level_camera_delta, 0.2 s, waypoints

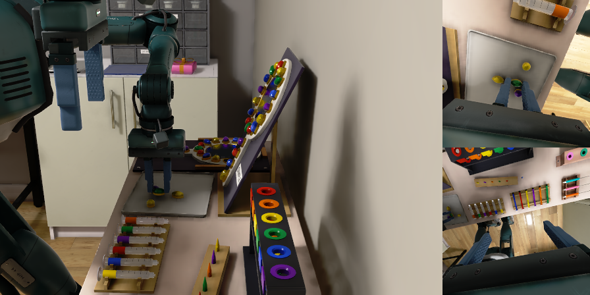R -162 169 590, 0 100 0, 1 0 -100, 110. L -129 458 980, -1 100 0, -100 -1 2, 24. Base. Camera 1290, 0 35 94, 100 -1 0

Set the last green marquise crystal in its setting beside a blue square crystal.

R500500500 L512483513500507500476 B500500500
